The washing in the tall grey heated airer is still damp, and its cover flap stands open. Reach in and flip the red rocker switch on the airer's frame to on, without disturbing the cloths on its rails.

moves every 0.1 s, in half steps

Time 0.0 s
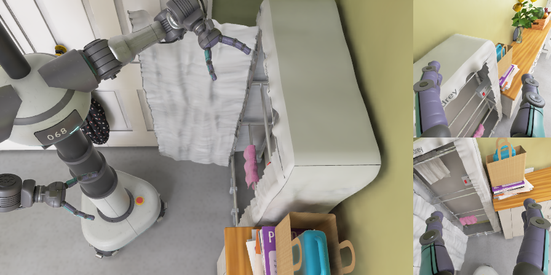C562 R441690310594534508501521402083t500450596i508549597m492549597e356648288 L519653377564531429423527442083t500550596i508451597m492451597e481684439

hold
L503502497499496502500t500496500i500504500m500504500
L508508490500492506500t500493500i500507500m500507500
L515516482499488508500t500490500i500510500m500510500
L522524473500482513500t500489500i500511500m500511500
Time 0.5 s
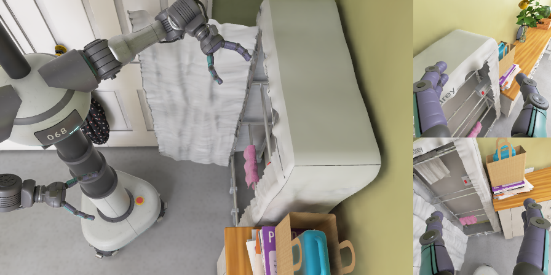C562 R442690310594534508501521402083t500450596i508549597m492549597e356648288 L522655374567534434426523437071t500542596i508459597m492459597e482682439

L525530470499480515500t500491500i500511500m500511500
L525536470501478517500t500493500i500511500m500511500
L524540472501476517500t500494500i500511500m500511500
L524542472499476516500t500495500i500511500m500511500
L522542473499478516500t500494500i500505500m500505500
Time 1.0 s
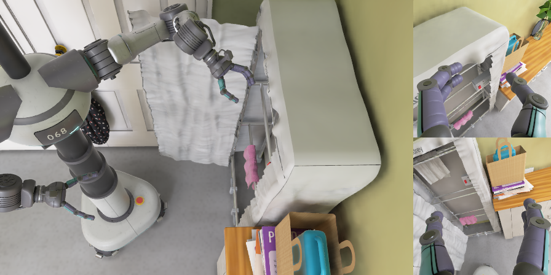C562 R442690310594534508501521402083t500450596i508549597m492549597e356648288 L528666366574544449438513422045t500532596i508475597m492475597e486677435

L521544475501478517500t500493500i500504500m500504500
L518546477501476517500t500495500i500501500m500501500
L518548479501476517500t500496500i500508499m500508499
L515548482499478516500t500500499i500501500m500501500
L514546484499478516500t500497500
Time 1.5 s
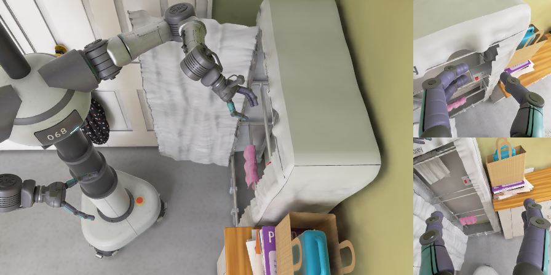C562 R442690310594534508501521402083t500450596i508549597m492549597e356648288 L533679361575556465455504411035t500526596i508479597m492479597e489672429

L511544487499478515500i500498500m500498500
L508540490502480513500
L504532493500484513500
L501524496499488510500
L501514498500492506500
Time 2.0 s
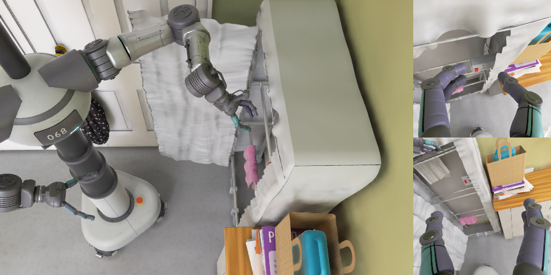C562 R442690310594534508501521402083t500450596i508549597m492549597e356648288 L535688359573564476469500405034t500523596i508478597m492478597e492669423

hold
hold
hold
R500502500 L499502502
R500510500e500512500 L499512502e499508502
R500522500e499524502 L500524500e500520500
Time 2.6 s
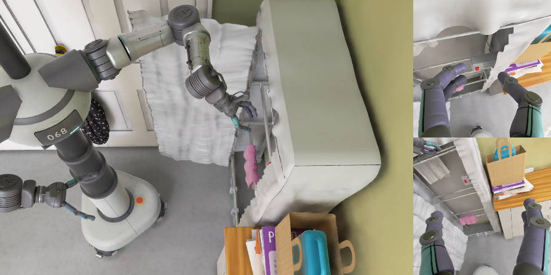C562 R442691310594534508501521402083t500450596i508549597m492549597e357649288 L535689359573565477470500405034t500523596i508478597m492478597e492670423

R499534502e499534502 L498532499e500534500
R500542500e500542500 L500542500e500542500
R500552500e501550496 L500552500e500548500
R498554499e502552494 L500552500e500548500
R498548499e501546496 L500546500e500544500
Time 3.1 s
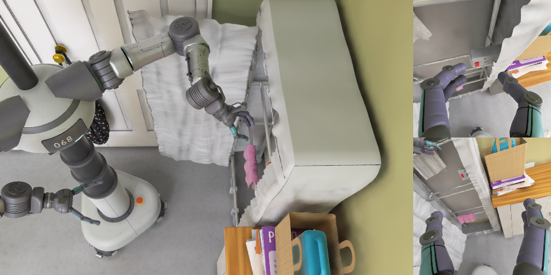C562 R441703310594534508501521402083t500450596i508549597m492549597e357661287 L535701359573565477470500405034t500523596i508478597m492478597e492681423

R500538500e500540500 L500538500e500538500
R499538502e500540500 L500538500e500540500
R499538502e500538500 L500538500e500540500
R500536500e499536502 L499538502e500538500
R500538500e499538502 L499538502e499540502
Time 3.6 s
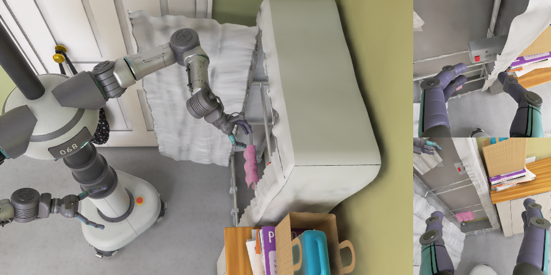C562 R441714310594534508501521402083t500450596i508549597m492549597e357672287 L535712359573565477470500405034t500523596i508478597m492478597e492692423

R500542500e500542500 L498540499e500542500
R500542500e500544500 L500542500e500542500
R500540500e500542500 L500542500e500542500
R500540500e500540500 L500540500e500542500
R500540500e500540500 L500540500e500542500
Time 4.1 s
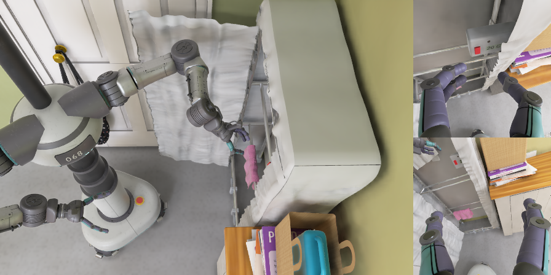C562 R442725310594534508501521402083t500450596i508549597m492549597e357683287 L535723359573565477470500405034t500523596i508478597m492478597e492703423

R500542500e500542500 L500542500e500542500
R499542502e500542500 L500542500e500542500
R499540502e500542500 L500540500e500542500
R500534500e497536503 L500534500e500538500
R498524499e496526507 L499522502e500532500
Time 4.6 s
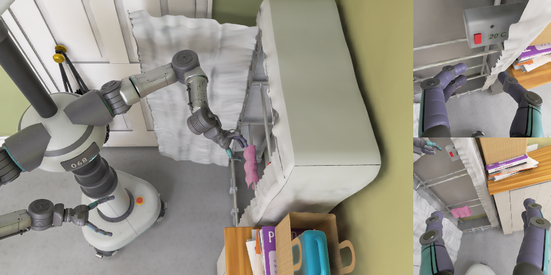C562 R442736310594534508501521402083t500450596i508549597m492549597e357694287 L535734359573565477470500405034t500523596i508478597m492478597e492714423

R498512499e496514505 L497510501e500518500
hold
R500500500
hold
hold
L506510496t500497500i500502500m500502500
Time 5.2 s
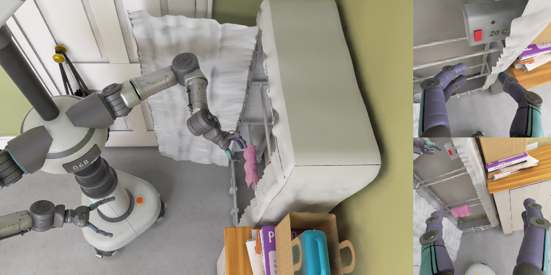C562 R441737310594534508501521402083t500450596i508549597m492549597e356696288 L535735359573565477470500405034t500523596i508478597m492478597e492716423

L514520490t500493500i500506500m500506500
L527534484t500490500i500509500m500509500
L536544480t500489500i500511500m500511500
L540544480501500498500t500495498i500503499m500503499
L537538483t500486494i500510496m500510496
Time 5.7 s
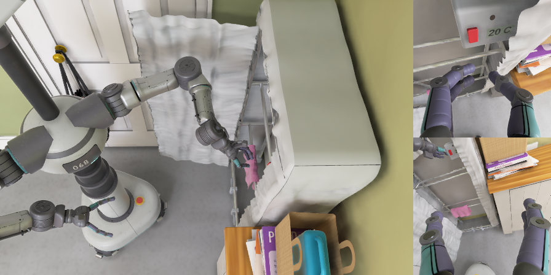C562 R441738310594534508501521402083t500450596i508549597m492549597e356696288 L542744355573564477470500405013t500512596i508487597m492487597e494716418

L534528488t500497500i500502500m500502500
L532520492i500503501m500503501
L530514493t500501501i500499501m500499501
L525510496t500488494i500510496m500510496
L520506498t500501500i500501500m500501500e502492488
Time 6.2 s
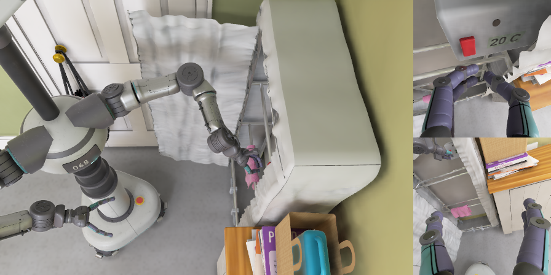C562 R441738310594534508501521402083t500450596i508549597m492549597e356696288 L551750353573564477470500405002t500506594i508492596m492492596e496716413

L517502499t500495498i500504499m500504499
L513498500t500507503i500497502m500497502
L510500501
L510500501
L508500501
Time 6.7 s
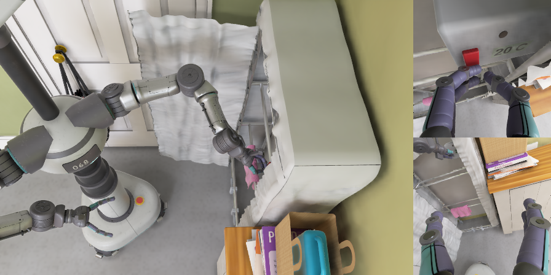C562 R441738310594534508501521402083t500450596i508549597m492549597e356696288 L554750353573564477470500405003t500508595i508494595m492493596e496714411

Li500497502
L504500499i500495502
Li500494503
hold
Li500493503
L506500500i500492504
L508500501i500491504
Li500490504
Li500488505
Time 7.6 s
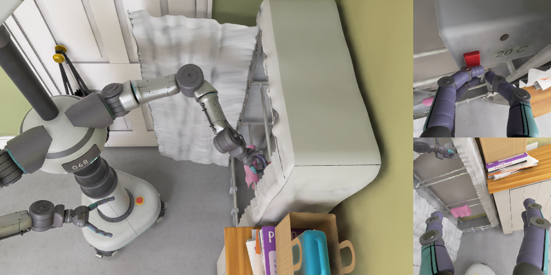C562 R441737310594534508501521402083t500450596i508549597m492549597e356696288 L554750353573564477470500405003t500509596i508496595m492492596e496714411

Li500487505
Li500486505
Li500485505
L509502499i500484505
L511502499i500483506
Li500482506
hold
L510500501i500481505
hold
L508500501i500480505
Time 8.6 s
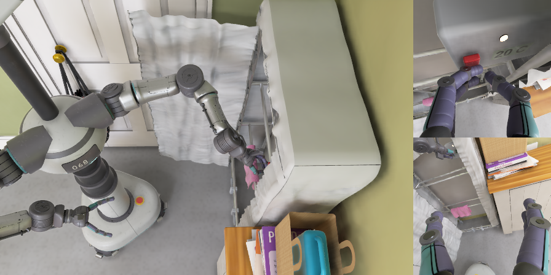C562 R441737310594534508501521402083t500450596i508549597m492549597e356696288 L555750353573564477470500405004t500509596i508495596m492492596e496714410

L496500501i500479505
L480498502i500478505
L468488506
L461476508t500502500i500488500m500498500
L454464512t500506500i500505497m500494500
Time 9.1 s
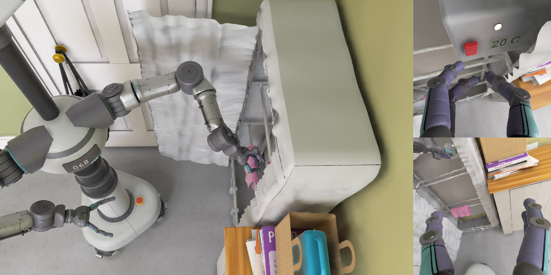C562 R441738310594534508501521402083t500450596i508549597m492549597e357696288 L549748353573564477470500405015t500509596i508474601m492492596e495714414

R500500500 L449458514t500509500m500491500
L446454518t500511500i500504497m500489500
L448454516t500511500i500497498m500488500
L455460515t500512500i500492499m500488500
L462466513t500512500i500489499m500487500
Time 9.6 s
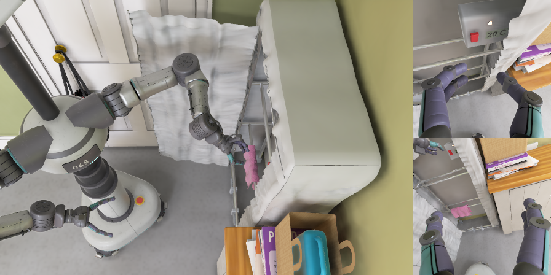C562 R441738310594534508501521402083t500450596i508549597m492549597e357696288 L535736357573564477470500405034t500523596i508477597m492478597e493715422

L472476509t500512500i500488500m500487500
L482484504t500512500i500488500m500487500
L492492504t500512500i500488500m500488500
L497496501t500512500i500488500m500488500
Lt500510500i500489500m500489500
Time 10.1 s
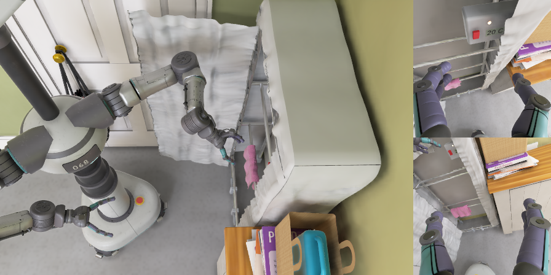C562 R442738310594534508501521402083t500450596i508549597m492549597e357696288 L531733359573564477470500405070t500541596i508460597m492460597e492715423

Lt500508500i500491500m500491500
L500500500t500505500
hold
hold
hold
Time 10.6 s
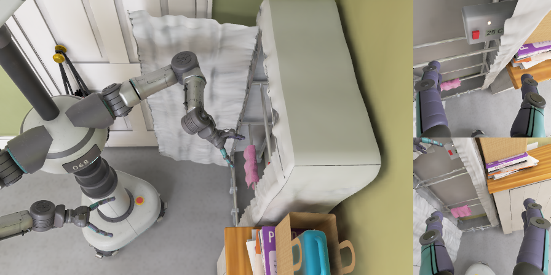C562 R442738310594534508501521402083t500450596i508549597m492549597e357696288 L531732359573564477470500405083t500550596i508451597m492450597e492714423

hold
hold
hold
hold
hold
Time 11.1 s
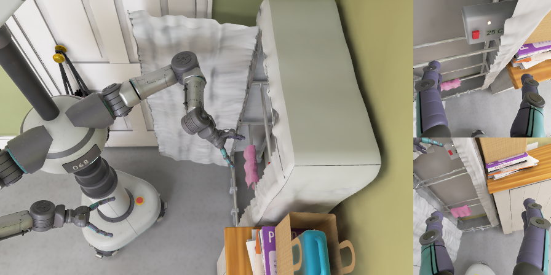C562 R442738310594534508501521402083t500450596i508549597m492549597e357696288 L531733359573564477470500405083t500550596i508451597m492450597e492714423

done
